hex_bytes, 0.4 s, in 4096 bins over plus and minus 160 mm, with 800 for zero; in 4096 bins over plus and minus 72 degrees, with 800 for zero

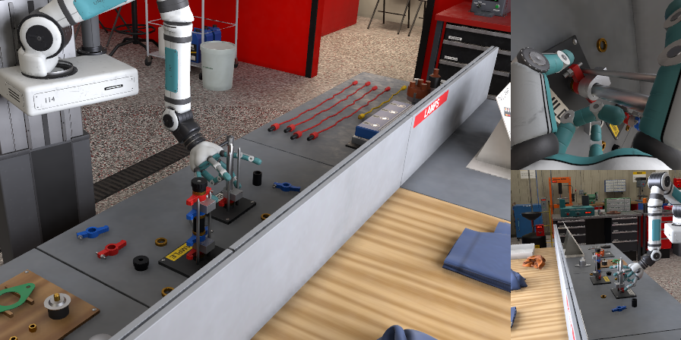R -38 783 1452, 61 64 -46, -41 -24 -88, 133, tips 0 -60 146, 108 -35 132, 67 92 131, -29 41 147, 20 7 93. Camera 1670, 2 44 90, 100 -5 0

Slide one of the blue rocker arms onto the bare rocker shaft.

7DB7FC7AD8008008001D98008008008008008008008008007E18277F2800800800
